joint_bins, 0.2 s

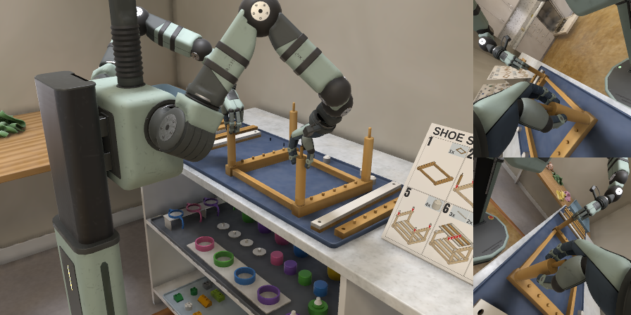R joints 150 6 -40 116 -66 -42 -84, 377 -259 157, 0 0 -100, 3 100 -1, 29, tips 13 19 104, 21 61 106, 6 60 106, -8 33 52. L joints 138 34 45 117 18 -37 -92, 393 66 158, 0 0 -100, 18 98 0, 19, tips 15 -23 104, 20 -55 105, 5 -55 105, -8 -34 51. Torso joints 676. Base. Camera -428 -1072 634, 55 75 -38, 80 -60 -2

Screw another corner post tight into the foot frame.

115 131 146 99 120 84 93 92 128 128 128 127 128 128 128 128 128 128 128 130 122 99 120 95 118 69 64 14 127 127 127 128 128 128 128 128 128 128 128 128 128 128 128 128
